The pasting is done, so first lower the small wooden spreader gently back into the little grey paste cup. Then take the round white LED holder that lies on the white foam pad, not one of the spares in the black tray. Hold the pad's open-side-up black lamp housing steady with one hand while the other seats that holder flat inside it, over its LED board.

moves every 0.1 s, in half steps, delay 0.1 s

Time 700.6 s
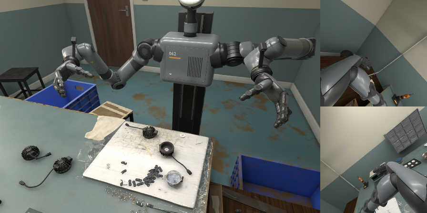C533 R421576409575525439436504423096t517487622i529606624m506607625r482607621e433628514 L575577363432532434426477564096t517513622i529394623m506393625r482393621e661564459

hold
R500496500 L500496500
R500486500e500486500 L500486500e500486500
R500474500e502472501 L500472500e500472500
R500462500e502462501 L500462500e500460500
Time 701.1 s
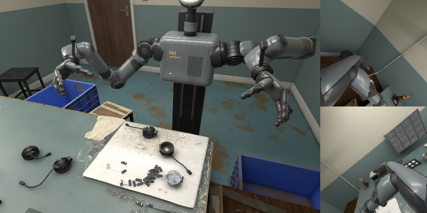C533 R421573408575525439436504423096t517487622i529606624m506607625r482607621e433625513 L575574363432532434426477564096t517513622i529394623m506393625r482393621e661561459

R500452500e496456499 L499452502e500458500
R500448500e494454498 L500450500e500458500
R500452500e497456497 L500452500e500460500
R500456500e500458500 L500456500e500458500
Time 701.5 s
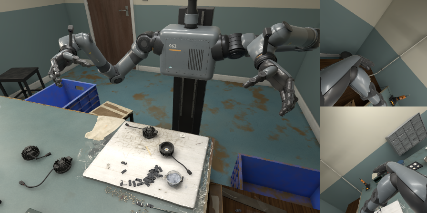C533 R421562408575525439436504423096t517487622i529606624m506607625r482607621e432615513 L575563363432532434426477564096t517513622i529394623m506393625r482393621e661552459

R500458500e502458501 L500458500e500458500
R501458502e502458501 L500458500e500456500
R502460501e502460501 L500458500e500456500
R500458500e500458500 L500458500e500458500
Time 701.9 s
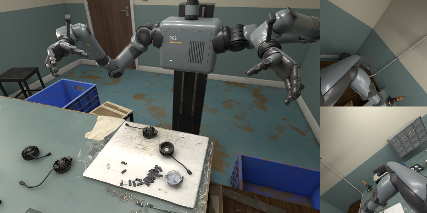C533 R422553409575525439436504423096t517487622i529606624m506607625r482607621e433606513 L575554363432532434426477564096t517513622i529394623m506393625r482393621e661543459

R500456500e498456499 L500456500e500458500
R500458500e500458500 L500458500e500458500
R500460500e500460500 L500460500e500460500
R500462500e500460500 L500462500e500460500
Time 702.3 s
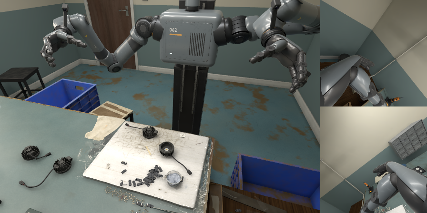C533 R422544408575525439436504423096t517487622i529606624m506607625r482607621e432597513 L575545363432532434426477564096t517513622i529394623m506393625r482393621e661534459

R500466500e503462503 L500466500e499460502
R500474500e507468504 L499474502e501462502
Re505482504 Le499478502
hold
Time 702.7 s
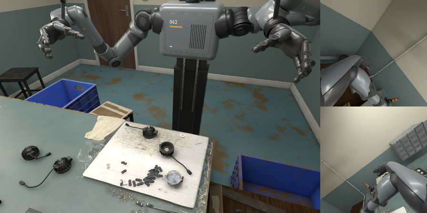C533 R422539408575525439436504423096t517487622i529606624m506607625r482607621e433590514 L575540363432532434427478564096t517513622i529394623m506393625r482393621e661527459

L501500498
L501498498
L500498500
hold
Rm500496500
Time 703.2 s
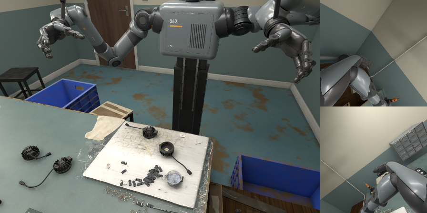C533 R421539408575525439436504423096t517487622i529606624m506607625r482607621e433591514 L575540363432532434426477564096t517513622i529394623m506393625r482393621e661527459

Rm500476498r501485501
R500498500m500450481r504457493
Ri500499500m500444457r505438466
Rm500464457r503451449
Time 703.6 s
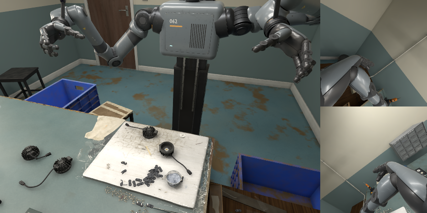C533 R421539408575525439436504423078t517487622i529606624m506558606r486563613e433591514 L575540363432532434426477564096t517513622i529394623m506393625r482393621e661527459

Rm500486473r501476457
Rm500497491
Rm500499495r500499493
R500502500t500501500i499496501m500500496r500501496
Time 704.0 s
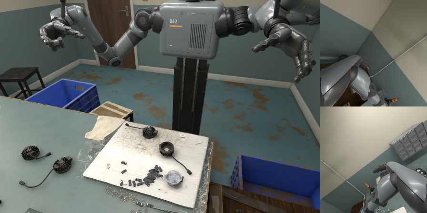C533 R422539408575525439436504423071t517487622i529605624m506544578r487539570e433591514 L575540363432532434426477564096t517513622i529394623m506393625r482393621e661527459

R510516501503502505500t500507502i499488502r500501497
R522534502506502510500t500512502i499484499
R537554502508504515500t500514501i499487496
R549570501511506520500i499489490
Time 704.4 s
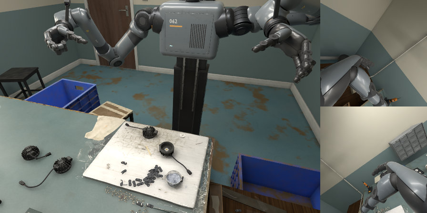C533 R426546409572532439434503425053t517496624i527588623m506544575r487540567e436592518 L574540363432532434426477564096t517513622i529394623m506393625r482393621e661527459

R556580501512508522500t500506500i499489486
R556582501514508525500i499489489
R541560501510504517500t500501496i499490494
R524534503506502510500t500506492i499490498
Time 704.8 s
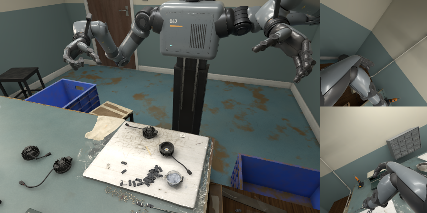C533 R436563409562549439430499428040t517503623i527575610m506544575r487540567e442595527 L575540363432532434426477564096t517513622i529394623m506393625r482393621e661527459

R512520501503502505500t500512484i499494499
R511518499503500505500t500510486i499495499
R510516501503500505500t500509491
R499514502502506507500t500509497i500498500e467454545
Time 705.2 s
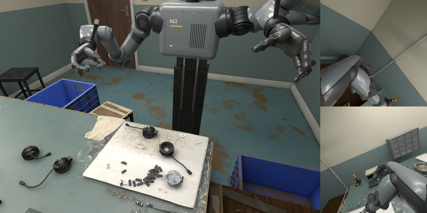C533 R439567409560552439430498429023t517516608i526567609m506544575r487540567e444596529 L574540363432532434426477564096t517513622i529394623m506393625r482393621e661527459

R498512501502508507500t500506499e420378586
R514518502503500503500t500504500e408336582
R520522502504498501500t500503500e436362549
R516520500503500503500t500503500e462404523
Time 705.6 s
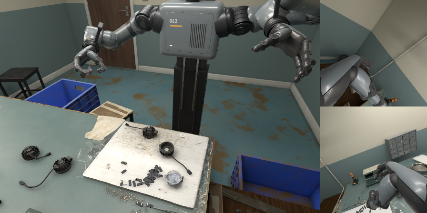C533 R441571409557556439428497430016t517523608i526566609m506544575r487540567e428568543 L574539363432532434427478564096t517513622i529394623m506393625r482393621e661527459

R526536497506502510500t500501499i500498499m500500499e467414505
R544564498510504517500t501506498i500493497m500500497r500500497e468428487
R558582502512506522500t500501500i500499500m500500499r500500499e471458469
R558586502512506524500t501506499i500496499m500500498r500500498e474486453
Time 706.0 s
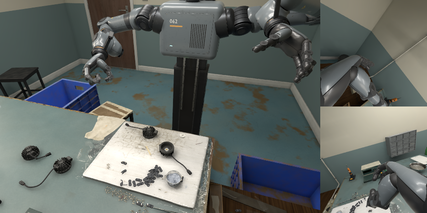C533 R449583409548566442427493432009t518527607i525562607m506544573r487540565e422554541 L575540363433532434426477564096t517513622i529394623m506393625r482393621e661527459

R556586501514506525500t499499501i500504502m500500502r500500502e480522445
R556584501514508525500e493560444
R558586500514508525500e506584441
R560586500514506523500
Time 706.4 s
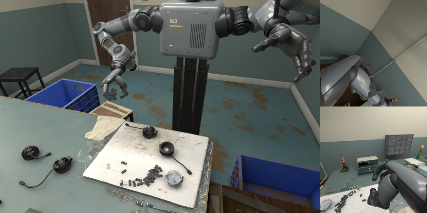C533 R460602409531579447425486436012t517527607i526566609m506544575r487540567e420565529 L575540363433532434426477564096t517513622i529394623m506393625r482393621e661526459

R562588501514504523500i500501500
R560588502514506523500
R560588500516506523500e549586445
R561590498516506525500e552576442
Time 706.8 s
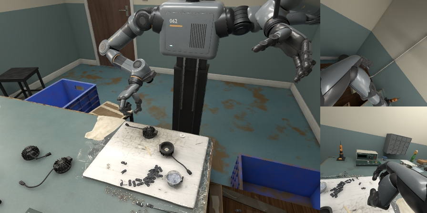C533 R473622409513588455425480437012t517527607i526566609m506544575r487540567e429585517 L575540363433532434426477564096t517513622i529394623m506393625r482393621e661527459

R554586494519506522500e554564442
R542580491522504517500e551550446
R527570485528502512500
R514560481534500505500
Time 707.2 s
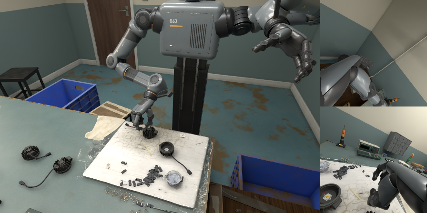C533 R481640408499595470426479436012t517527607i526567609m506544575r487540567e440597505 L575540363433532434426477564096t517513622i529394623m506393625r482393621e661527459

R506550477535500500500
R501546475534500499500
R500536479529500500500
R499526487521500500500
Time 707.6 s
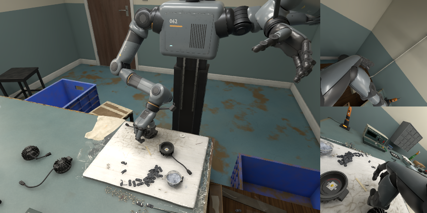C533 R482650404499600494426496433012t517527607i526567609m506544575r487540567e446600495 L575540363433532434426477564096t517513622i529394623m506393625r482393621e661527459

R500514492513500499500
R499506498
hold
hold
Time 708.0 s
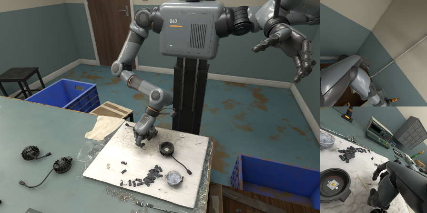C533 R482652403500600500426500433012t517527607i526567609m506544575r487540567e447600493 L575540363432532434426477564096t517513622i529394623m506393625r482393621e661527459

hold
R500502500
R501508498e497496495
R502510499
R501510498
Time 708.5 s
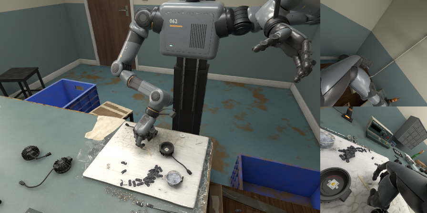C533 R482653403500600500426500433012t517527607i526567609m506544575r487540567e447600492 L575540363432532434426477564096t517513622i529394623m506393625r482393621e661527459

R501512498
R501512498
R502510499
R502510499
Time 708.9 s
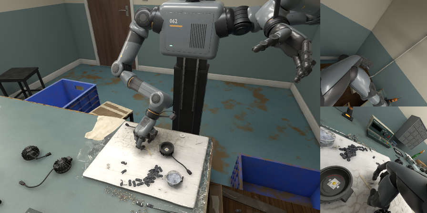C533 R482656402500600500426500433012t517527607i526567609m506544575r487540567e448600492 L575540363432532434426477564096t517513622i529394623m506393625r482393621e661527459

R500510500
R500510500
R500510500
R500510500
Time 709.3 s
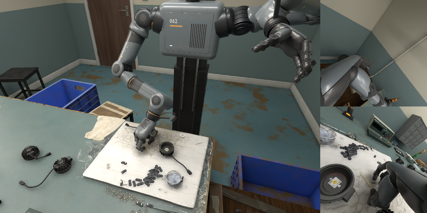C533 R482658402500600500426500433012t517527607i526567609m506544575r487540567e448601492 L575540363432532434426477564096t517513622i529394623m506393625r482393621e661527459

R500508500
R500508500
R500508500
R500508500
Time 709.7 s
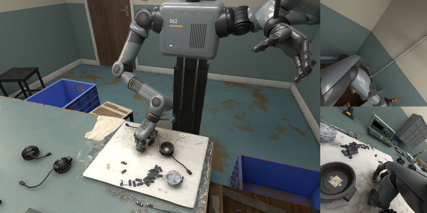C533 R483660402500600500426500433012t517527607i526566609m506544575r487540567e449601492 L575540363432532434426477564096t517513622i529394623m506393625r482393621e661527459

R500500500
Rt501499501
hold
hold
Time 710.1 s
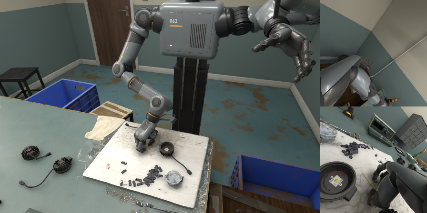C533 R483660402500600500426500433013t517526608i526567609m506544575r487540567e449601492 L575540363432532434426477564096t517513622i529394623m506393625r482393621e661527459

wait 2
Rt500503500i500498500
Rt500505500i500495500
hold
R500500500i500495500
Ri500495500
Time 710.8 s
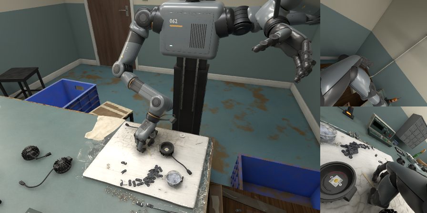C533 R483660402500600500426500433006t518531607i525562609m506544575r487540567e449601492 L575540363432532434426477564096t517513622i529394623m506393625r482393621e661527459

R500502500i500495500
Rt500501500i500495500
R500504500t500503500i500495500
Rt500504500i500495500
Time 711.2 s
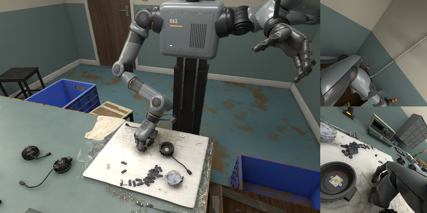C533 R483660402500600500426500433002t518532607i525556609m506544575r487540567e449601492 L575540363432532434426477564096t517513622i529394623m506393625r482393621e661527459

Ri500495500
Rt500504500
Rt500499500i500501500
Rt500501499i500498499m500500499r500500499
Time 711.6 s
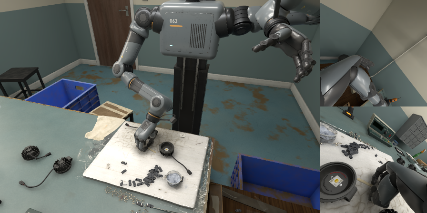C533 R483660402500600500426500433000t518535607i524552609m506544575r487540567e449601492 L575540363432532434426477564096t517513622i529394623m506393625r482393621e661527459

Rt500503499i500497498m500500497r500500497
hold
Rm500500497r500500497
Ri500496498m500500497r500500497
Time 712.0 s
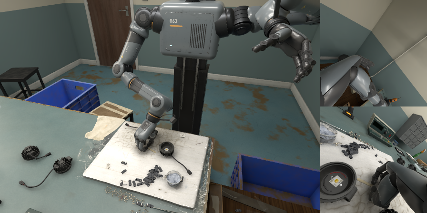C533 R483660402500600500426500433000t517535607i524552608m506544573r487540564e449601492 L575540363432532434426477564096t517513622i529394623m506393625r482393621e661527459

Rm500500497r500500497
hold
Rm500500497r500500497
R499494502
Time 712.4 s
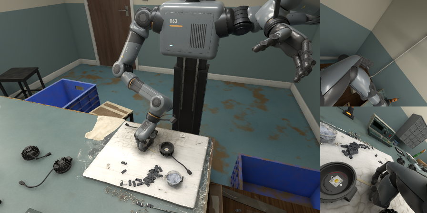C533 R483660402500600500426500433000t517535607i524552609m506544569r487540561e449601492 L575540363432532434426477564096t517513622i529394623m506393625r482393621e661527459

R499482502
R500464500501498502500t501505498m500500497r500501499
R501446498501494504500
R502430494500492506500
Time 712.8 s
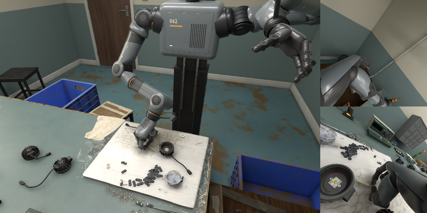C533 R483654402499600500426499432000t517534608i524552608m506544566r487541559e448600492 L575540363432532434426477564096t517513622i529394623m506393625r482393621e661527459

R506424485502492509500e492488471
R517442463504486514500e503486445
R526468439507478521500e517484424
R533488420506474522500e529482412
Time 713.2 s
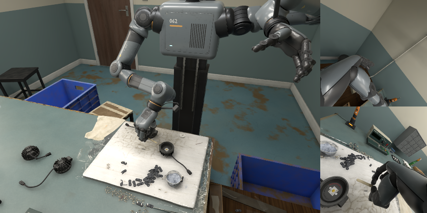C533 R485641397490600502433495426000t517534608i524552608m506544565r487541559e448597481 L574539363432532434426478564096t517513622i529394623m506393625r482393621e661527459

R537496413506474524500e537478411
R537500411506474524500e545474415
R538500409506474524500e549470420
R537500411504472524500e552466425
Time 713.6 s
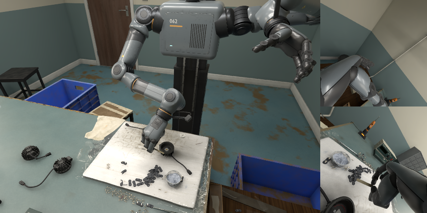C533 R492640378471596503451488414000t517534608i524552608m506544565r487541559e458592462 L575540363433532434426477564096t517513622i529394623m506393625r482393621e661527459

R538502415504472522500e554466434
R535506429505476520500
R530510446503480518500
R528516468501484513500
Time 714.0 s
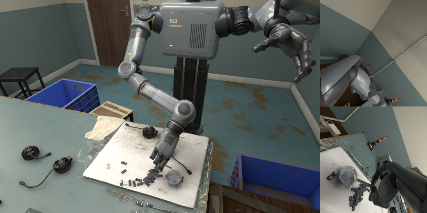C533 R499641361455590501470486406000t517534608i524552608m506544565r487541559e470585450 L575540363433532434426477564096t517513622i529394623m506393625r482393621e661526459

R525520486500488508500
R515514498501492504500
hold
hold
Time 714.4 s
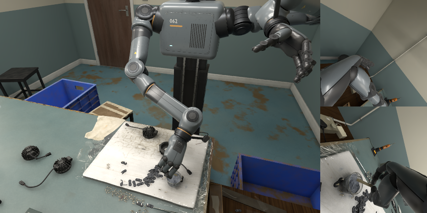C533 R503643358450587498478485404000t517534608i524552608m506544565r487541559e474585449 L575540363432532434426477564096t517513622i529394623m506393625r482393621e661527459

hold
R498510499497500495500
R496518499496500491500
R497520497
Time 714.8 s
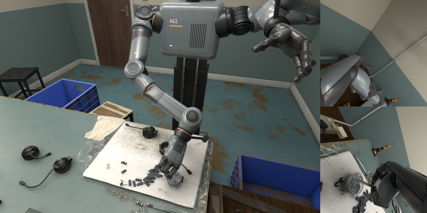C533 R503645358452588497477485404000t517534608i524552608m506544565r487541559e473586450 L575540363432532434426477564096t517513622i529394623m506393625r482393621e661527459

R501520498
R506518500i500497499r500501499
R504514501
R504512501
